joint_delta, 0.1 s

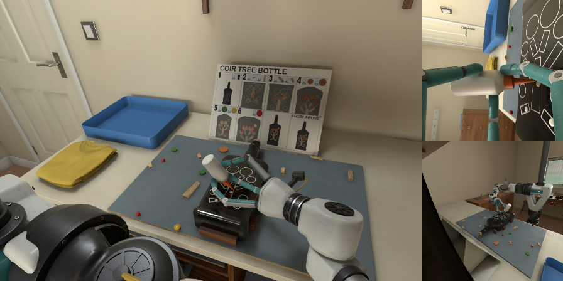R joints 105 98 -123 136 -8 29 -92, 442 -121 140, 34 93 -17, -37 -4 -93, 34, tips 0 -22 199, 16 9 199, -25 16 199. Torso joints 213. Camera 5 -362 576, 71 44 -55, 48 -87 -7

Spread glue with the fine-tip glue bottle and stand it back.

R504479516448516535506485t500503499i491500498m513493496
